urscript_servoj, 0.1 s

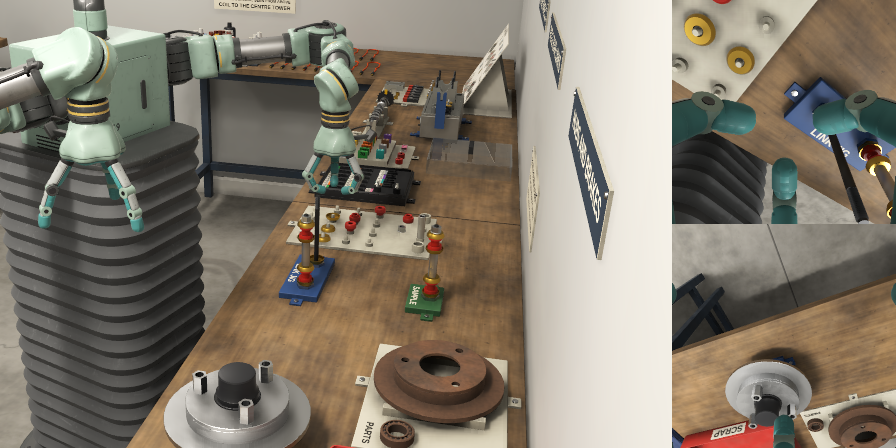R joints 109 70 -84 116 -126 138 120, 382 -368 284, 0 0 -100, 55 84 0, 142, tips 0 -82 147, 71 41 147, -71 41 147. L joints 98 45 -100 109 -117 101 29, 477 223 143, 1 0 -100, 100 -4 1, 41, tips 0 29 133, 25 -14 133, -24 -14 133. Torso joints 408. Base. Camera 1246 -1190 776, -43 81 -40, 87 49 3
servoj([1.9056, 1.2159, -1.4700, 2.0311, -2.1914, 2.4040, 2.1012]) # right
rq_move(0) # right
set_thumb([0.000, -0.082, 0.147]) # right
set_index([0.071, 0.041, 0.147]) # right
set_middle([-0.071, 0.041, 0.147]) # right
servoj([1.7132, 0.7927, -1.7496, 1.8941, -2.0492, 1.7541, 0.5039]) # left
rq_move(182) # left
set_thumb([0.000, 0.029, 0.133]) # left
set_index([0.025, -0.014, 0.133]) # left
set_middle([-0.024, -0.014, 0.133]) # left
set_torso([0.408])
set_base([0.000, 0.000, 0.0000])

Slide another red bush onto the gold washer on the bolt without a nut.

servoj([1.9058, 1.2172, -1.4708, 2.0305, -2.1922, 2.4040, 2.0993]) # right
servoj([1.6684, 0.9468, -1.7907, 1.8995, -2.0852, 1.6979, 0.4207]) # left
rq_move(181) # left
set_middle([-0.025, -0.014, 0.133]) # left
set_base([0.000, 0.000, -0.0004])
